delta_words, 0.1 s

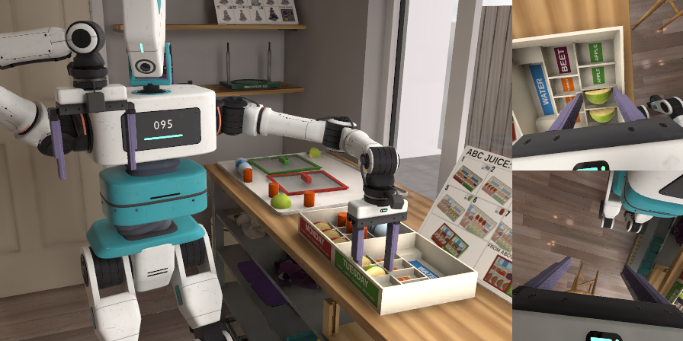R -323 296 987, 0 100 0, 88 0 48, 128. L 273 556 1052, 0 100 0, -94 0 -35, 74. Base. Camera 1394, 0 29 96, 100 0 0

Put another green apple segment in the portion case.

R right 0 L left 2 up 3 near 1 tipaway 0 open 8 B500500500
